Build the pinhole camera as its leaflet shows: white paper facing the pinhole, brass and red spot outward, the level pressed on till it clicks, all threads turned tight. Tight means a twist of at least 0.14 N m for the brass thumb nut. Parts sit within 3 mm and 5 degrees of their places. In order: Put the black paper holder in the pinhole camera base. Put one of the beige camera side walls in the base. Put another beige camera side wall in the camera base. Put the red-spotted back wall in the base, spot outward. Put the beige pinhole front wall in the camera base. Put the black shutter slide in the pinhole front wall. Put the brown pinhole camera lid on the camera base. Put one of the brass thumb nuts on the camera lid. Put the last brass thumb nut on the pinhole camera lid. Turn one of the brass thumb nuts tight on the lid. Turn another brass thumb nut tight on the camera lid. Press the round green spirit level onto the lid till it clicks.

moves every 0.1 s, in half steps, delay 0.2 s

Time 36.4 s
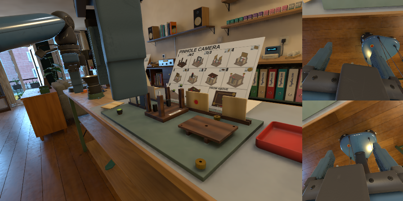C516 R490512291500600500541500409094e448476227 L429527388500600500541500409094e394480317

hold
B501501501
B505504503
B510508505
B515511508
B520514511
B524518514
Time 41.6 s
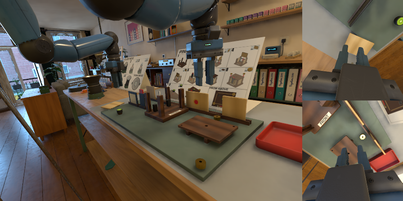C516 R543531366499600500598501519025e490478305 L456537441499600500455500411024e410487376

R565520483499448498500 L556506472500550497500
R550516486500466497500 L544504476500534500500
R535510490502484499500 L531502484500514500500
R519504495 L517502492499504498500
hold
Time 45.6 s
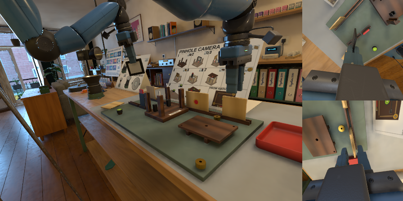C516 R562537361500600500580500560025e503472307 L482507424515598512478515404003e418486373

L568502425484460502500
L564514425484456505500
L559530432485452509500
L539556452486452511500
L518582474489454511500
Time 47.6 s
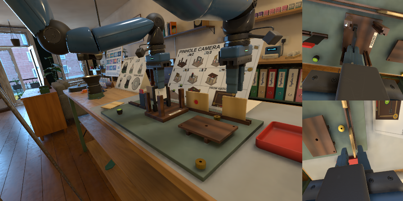C516 R562537361500600500580500560025e503472307 L507535396500600500559500420003e431482369

hold
hold
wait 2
R500516500 L500514500
R500532500499500498500 L500530500
R500534500 L500530500
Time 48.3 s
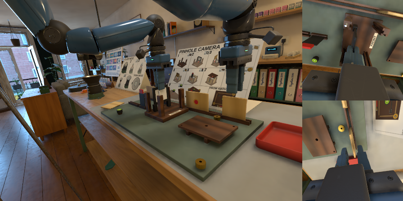C516 R562537361500600500580500560025e503472307 L507536396500600500559500420003e431482369

R498528501 L500522500
R500516500 L500512500
R499504498 L499504498
R499500498
hold
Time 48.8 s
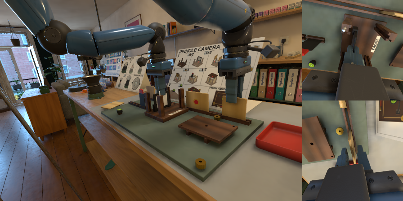C516 R562545361500600500580500560025e503471308 L507543396500600500559500420003e432482369

R500500500500500500476 L500500500500500500521
hold
hold
hold
hold
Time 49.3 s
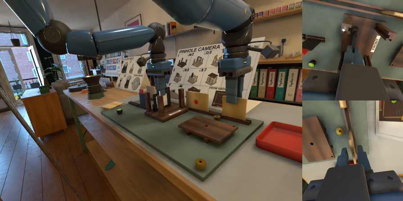C516 R562545361500600500580500560025e503471308 L507543396500600500559500420011e432482369

hold
R498496501 L500496500
R490482503 L500478503500496500500
R478468507 L497462510500490500500
R451466515 L492464532500470500500
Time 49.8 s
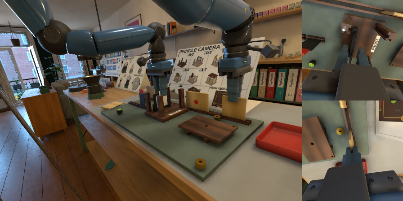C516 R561544361500600500580500560004e503471308 L507542396500600500560500420024e431482369

R427464526 L486476557500448500500
R412466533 L483484569500436500500
R409466535 L481490573500432500500
R407468534 L482496575500432500500
R409468533 L485498575500432500500
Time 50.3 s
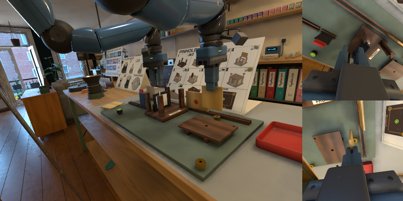C516 R544534367501600500580499560004e493477306 L504535409500600500587500451024e432481373

R409466533 L485498572501432502500
R407466534 L485498572503434500500
R407466534 L484500573502434499500
R409468533 L482502572500434500500
R416470532 L484506568500436500500
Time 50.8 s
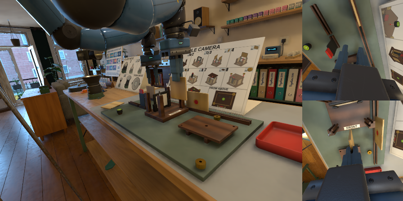C516 R518525376501600500580499560004e482480306 L499534430500600500599500515024e434478382

R428474528501502502500 L486508564502444499500
R449486519 L488508550503462500500
R470498510 L493506536501482502500
R487502503 L496502521500494500500
hold
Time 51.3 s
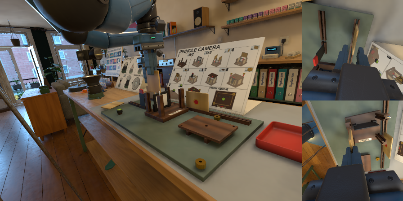C516 R499519384501600500580499560004e475480309 L495536447500600500580500560024e436473392

hold
hold
hold
hold
R498502501
R500504503
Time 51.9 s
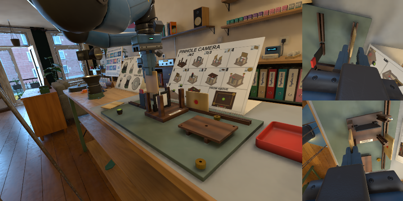C516 R498519384500600500580500560004e475480309 L495537448500600500579500561024e437472394

R501506502
R500506500
R499506498
R499506498
hold
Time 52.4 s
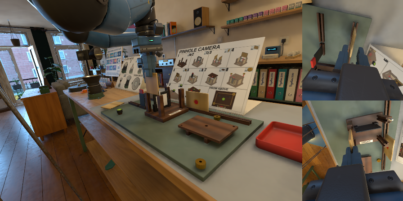C516 R498521384500600500580500560004e475480310 L495537448500600500579500561024e437472394

R500502500
hold
hold
R500520500 L502516499
R500540500 L500534497502502499500
R500548500 L500536500
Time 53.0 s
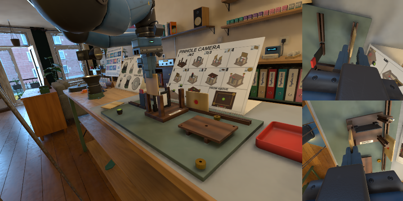C516 R498522384500600500580500560004e475480309 L495537448500600500579500561024e437472394

R500550500 L500530500
R499552498 L500516500
R499548498
R500536500
R500524500
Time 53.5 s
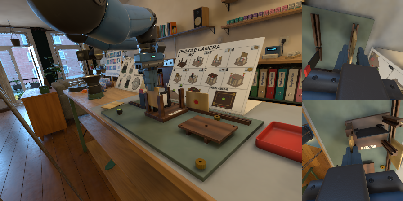C516 R498535384500600500580500560004e474481308 L495545448500600500580500560024e437472394

hold
R500502500 L500500500
hold
hold
R499502498500500500520 L500500500500500500476
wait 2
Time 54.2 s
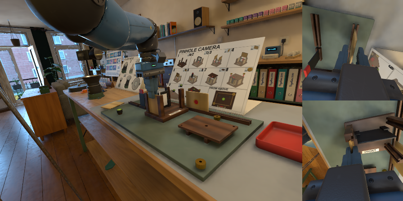C516 R498541384500600500580500560004e474481308 L495545448500600501580499560024e437472394

L500498500
R500500500
hold
R500494500 L502496499
R500476500 L504480495
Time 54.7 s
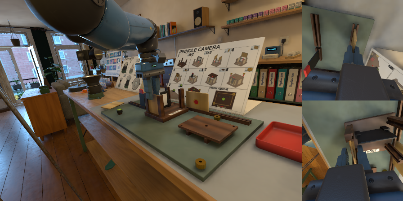C516 R498541384500600500580500560024e474481307 L495545448500600501580499560004e437472394

R505456494 L507458487
R524446476 L517442467
R544448456 L527434446
R561470438 L532428437498500501500
R571492428 L535426435
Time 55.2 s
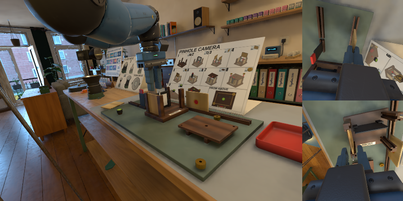C516 R502531380500600500580499560024e475482306 L498535443501600501580499560004e437473391

R571506428 L541434433
R565510437 L550444431
R549510452 L561462432
R531508468 L571482432
R516504485500502500500 L575494430
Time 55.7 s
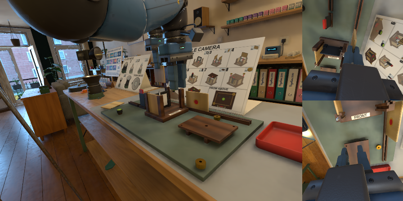C516 R520530362500600500580500560024e478485296 L510517424500600501580499560004e441474385

L566500429
L530506431
L491512436
R497498500 L476516456
L478516479
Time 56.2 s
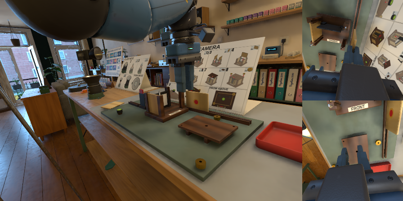C516 R524531359500600500581500559024e479485294 L525517405500600500580500560004e451470378

L488510491
L496504498498500501500
hold
hold
L500504500
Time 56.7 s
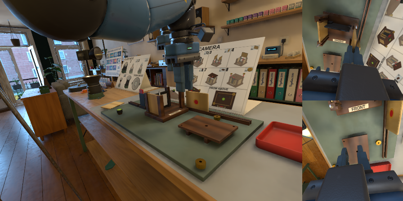C516 R523531359500600500581500559024e479485294 L521520400500600500580500560004e446474375

L500508500
L500508500
L500506500
L500504500
hold
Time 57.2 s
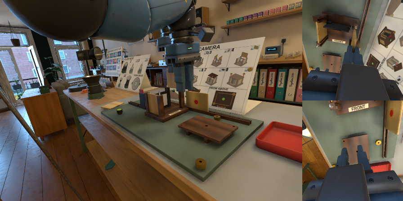C516 R523531359500600500581500559024e479485294 L521521400500600499580500560004e446474375

hold
hold
L500520500502500499500
L500540500
L500548500
L500550500
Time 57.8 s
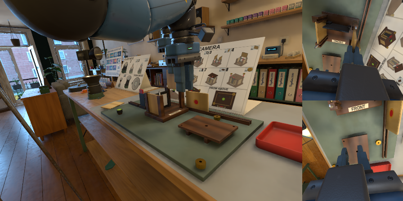C516 R523531359500600500581500559024e479485294 L521523400500600500580500560004e446474374

L500552500
L500550500
L500538500
L500524500
L500510500
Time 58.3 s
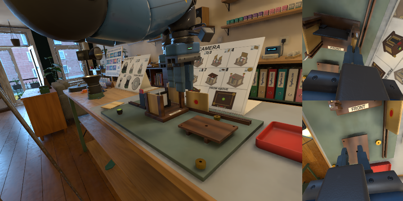C516 R523531359500600500581500559024e479485294 L521538400500600500580500560004e445474374

L500502500
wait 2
L500500500500500500540
L500500500500500500540
L500500500500500500540
L500500500500500500540
L500500500500500500540
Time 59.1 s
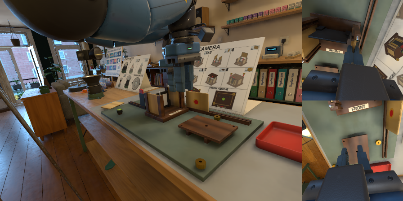C516 R523531359500600500581500559024e479485294 L521541400500600500580500560004e446474374

L500500500500500500540
L500500500500500500540
L500500500500500500540
L499498498500500500540
L499498498500500500536
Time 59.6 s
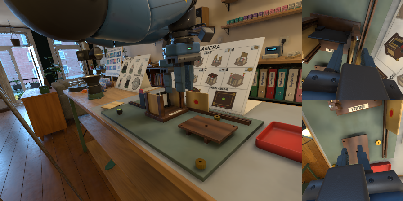C516 R523531359500600500581500559024e479485294 L521541400500600500580500560044e446474374

hold
hold
hold
hold
L498488501500502500500
L497466502
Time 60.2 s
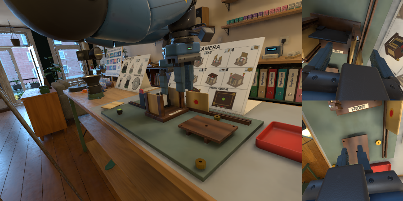C516 R523531359500600500581500559024e479485294 L521541400500600500580500560092e446474374

R503500508 L481450512502510499500
R512502521 L455446527500526500500
R523506540 L432454543500538500500
R531510557500498500500 L419472552501542502500
R537510567 L412490556500542503500
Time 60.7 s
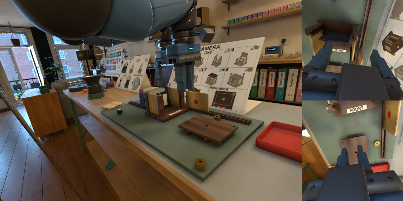C516 R525532361500600500581500559024e480484296 L516531403500600501586499552092e441477374

R543510573 L410498557500540503500
R542510571 L410502557501540502500
R537508565502498499500 L410504557500542500500
R529506551 L410514554498542501500
R521504537 L414528552501542502500
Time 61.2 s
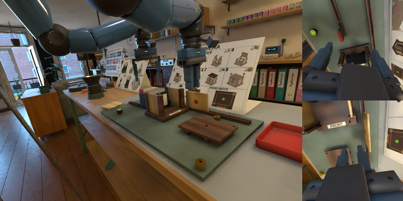C516 R535535380499600500580501560024e491474313 L492527418501600501599499515092e426483375

R512502521 L417540549501542502500
L423550547501540502500
L424556546501540502500
L426556545501540502500
L429556545501540502500
